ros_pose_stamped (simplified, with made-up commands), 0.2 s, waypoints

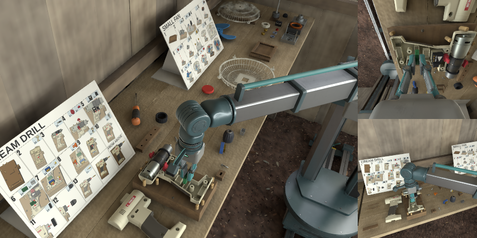R 745 -515 112, 0 0 -100, 0 -100 0, 9. Base. Camera 1345 -275 920, -67 -31 -67, -46 89 5
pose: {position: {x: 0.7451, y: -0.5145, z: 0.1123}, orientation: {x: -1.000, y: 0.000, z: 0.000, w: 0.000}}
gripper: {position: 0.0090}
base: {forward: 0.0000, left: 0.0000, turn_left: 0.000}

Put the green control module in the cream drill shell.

pose: {position: {x: 0.7451, y: -0.5146, z: 0.1012}, orientation: {x: -1.000, y: 0.000, z: 0.000, w: 0.000}}
gripper: {position: 0.0001}
base: {forward: 0.0005, left: 0.0000, turn_left: 0.000}
